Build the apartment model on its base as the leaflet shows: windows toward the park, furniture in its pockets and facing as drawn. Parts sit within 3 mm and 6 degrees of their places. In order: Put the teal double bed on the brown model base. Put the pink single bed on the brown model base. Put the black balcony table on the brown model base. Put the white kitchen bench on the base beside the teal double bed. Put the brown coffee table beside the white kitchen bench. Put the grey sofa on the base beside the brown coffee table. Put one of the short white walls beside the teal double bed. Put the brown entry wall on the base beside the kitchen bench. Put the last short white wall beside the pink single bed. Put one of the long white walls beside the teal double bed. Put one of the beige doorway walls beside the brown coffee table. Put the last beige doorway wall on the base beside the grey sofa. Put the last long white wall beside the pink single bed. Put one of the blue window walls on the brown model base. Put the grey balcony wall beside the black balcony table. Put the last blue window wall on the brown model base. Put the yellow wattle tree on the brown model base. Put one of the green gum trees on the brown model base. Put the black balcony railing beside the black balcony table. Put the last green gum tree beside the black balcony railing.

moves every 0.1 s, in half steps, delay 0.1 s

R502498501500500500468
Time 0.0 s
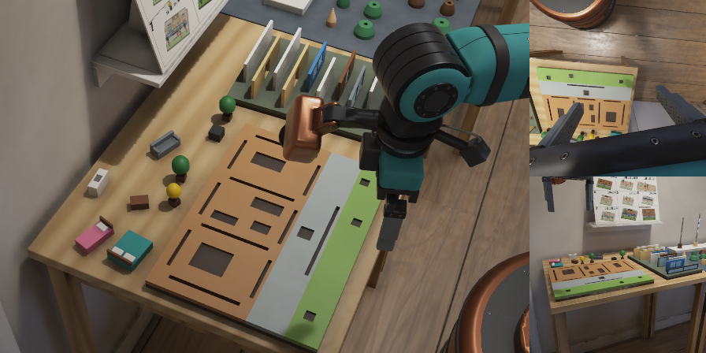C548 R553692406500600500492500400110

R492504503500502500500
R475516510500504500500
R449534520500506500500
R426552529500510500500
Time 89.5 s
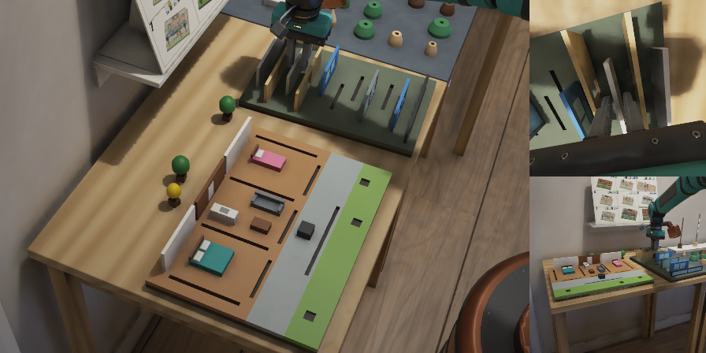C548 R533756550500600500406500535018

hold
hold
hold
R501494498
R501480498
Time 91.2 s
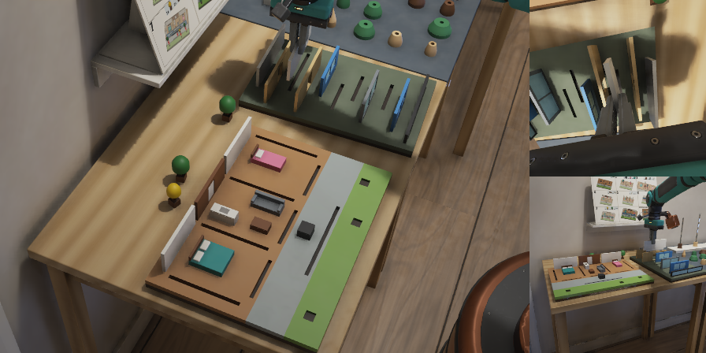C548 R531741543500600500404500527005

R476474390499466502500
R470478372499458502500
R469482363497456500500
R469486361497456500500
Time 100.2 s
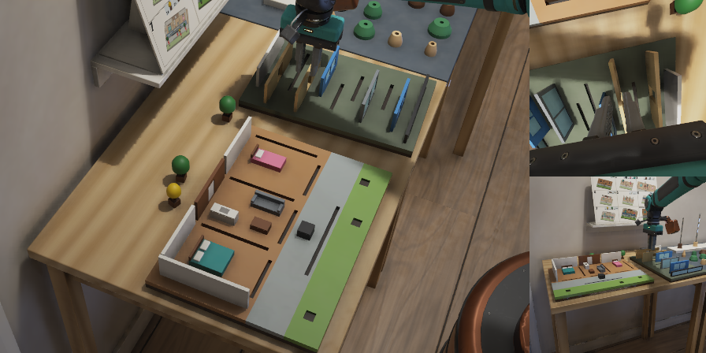C548 R537748538500600500406500534018

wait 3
R500498497
R501498496
hold
hold
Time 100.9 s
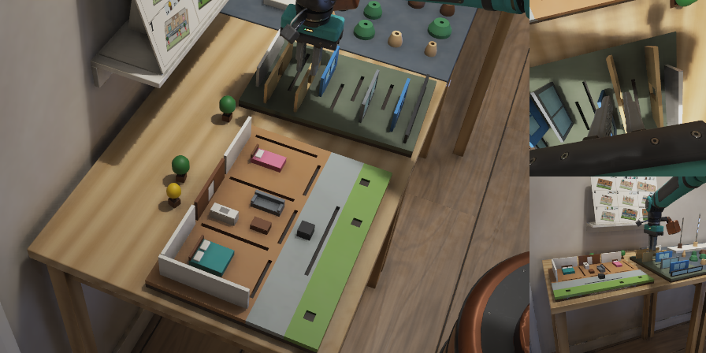C548 R537748538500600500406500534018

hold
R500514497
R500532497
R500542497
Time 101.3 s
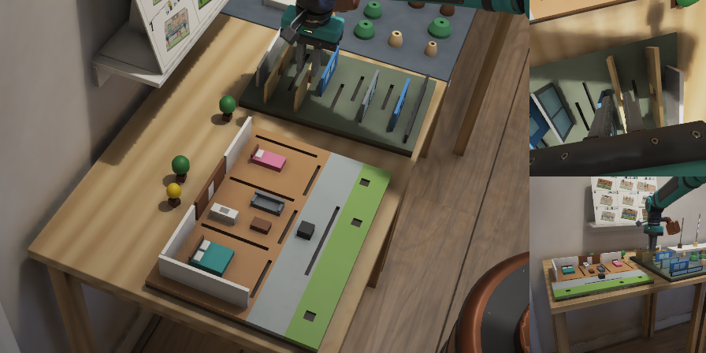C548 R537751538500600500406500534018

R503538497
R503522497
hold
hold
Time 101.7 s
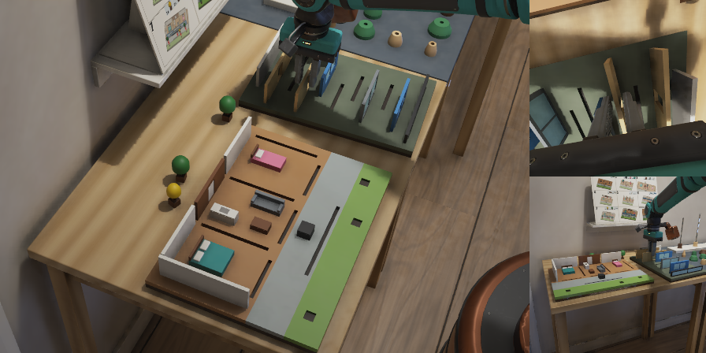C548 R537756537500600500406500534018

R501496498500500500482
hold
hold
hold
hold
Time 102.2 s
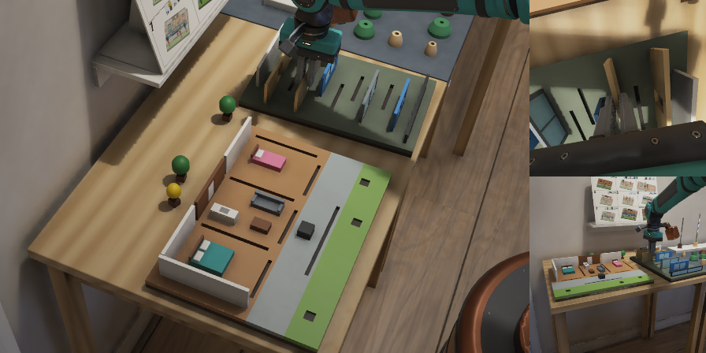C548 R537756538501600500406500534005

hold
R501496498
R501484498
R501472496
R499458486500496500500
R495454475500488500500
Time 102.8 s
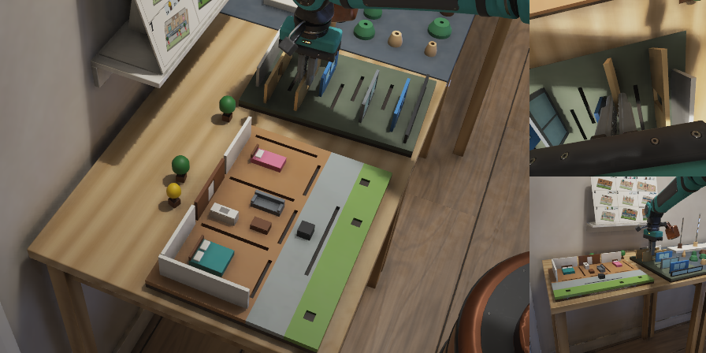C548 R537754537501600500406501534005

R489460457499480502500
R487470447499476502500
R489480451499480502500
R491486464500484500500
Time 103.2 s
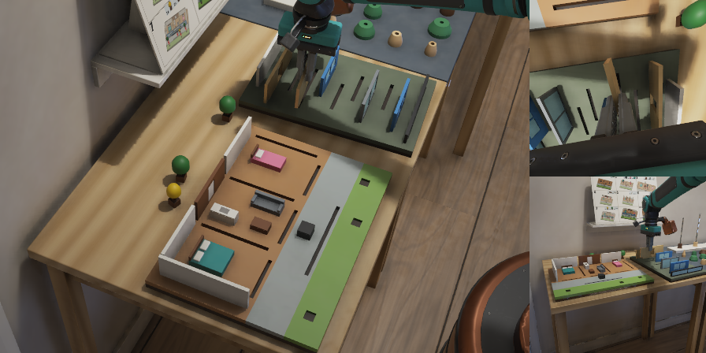C548 R535748531500600500403500524005

R497490479
hold
R501496496
hold
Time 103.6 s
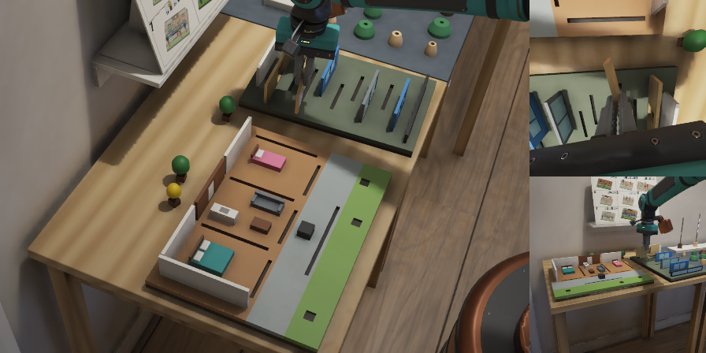C548 R534747527500600500402500519005

hold
R497494479500492500500
R491488458499482502500
R483482430499470502500
R479480411499460502500
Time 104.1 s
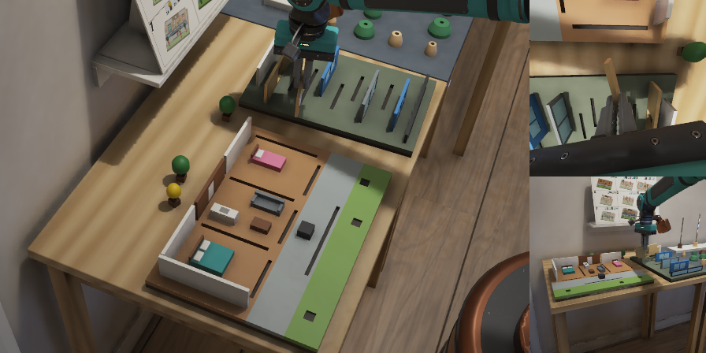C548 R533745522500600499401500510005

R475478400499454502500
R475478394497452500500
R473478393497452500500
R473478393497452500500
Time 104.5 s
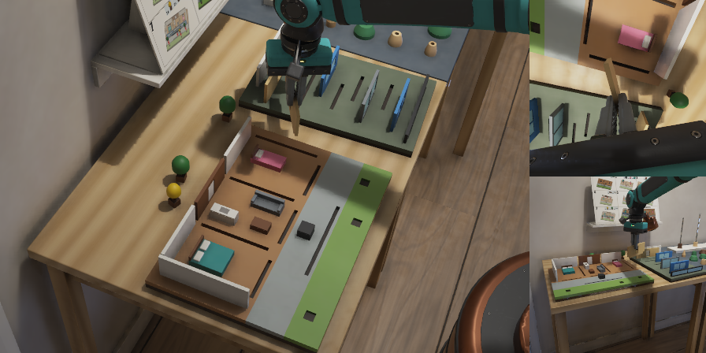C548 R528742505500600498401500483005

R473478393497452500500
R474478391497452500500
R473478393498452499500
R473478393498452499500
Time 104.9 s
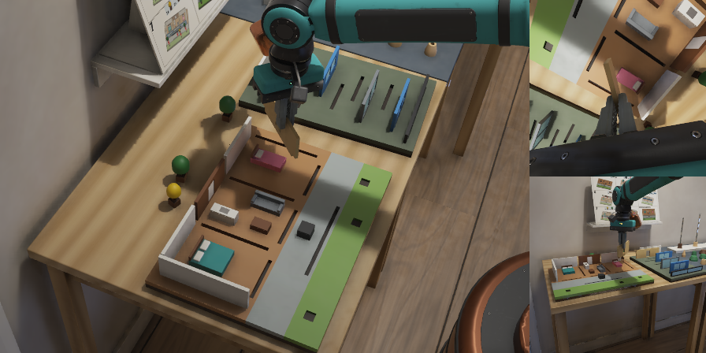C548 R524739487501600498410500456005

R475478394497452500500
R475478394497452500500
R475478394497452500500
R473480393497452500500
